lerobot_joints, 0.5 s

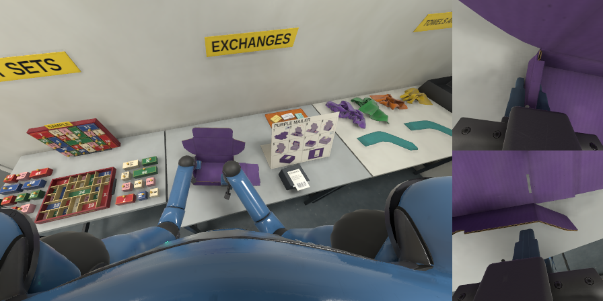R joints -30 -2 107 -1 -103 34, 378 -48 83, 3 0 -100, -8 -100 0, 0. L joints -8 5 84 -1 -66 3, 548 154 23, 40 -3 -92, -9 -100 0, 13. Torso joints 759. Base. Camera 93 -6 873, 55 -4 -83, -7 -100 0
{"right_j1.pos": -29.8, "right_j2.pos": -2.0, "right_j3.pos": 106.8, "right_j4.pos": -1.1, "right_j5.pos": -103.5, "right_j6.pos": 34.4, "right_grip.pos": 0, "left_j1.pos": -8.0, "left_j2.pos": 5.3, "left_j3.pos": 84.1, "left_j4.pos": -1.4, "left_j5.pos": -66.1, "left_j6.pos": 3.3, "left_grip.pos": 14, "t1.pos": 759.4, "forward.pos": 0.0, "left.pos": 0.0, "turn_left.pos": 0.0}

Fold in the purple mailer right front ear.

{"right_j1.pos": -27.6, "right_j2.pos": 1.3, "right_j3.pos": 99.7, "right_j4.pos": -0.1, "right_j5.pos": -101.1, "right_j6.pos": 32.4, "right_grip.pos": 0, "left_j1.pos": -7.9, "left_j2.pos": 5.3, "left_j3.pos": 80.5, "left_j4.pos": -1.2, "left_j5.pos": -61.7, "left_j6.pos": 3.6, "left_grip.pos": 4, "t1.pos": 758.1, "forward.pos": 0.0, "left.pos": 0.0, "turn_left.pos": 0.0}
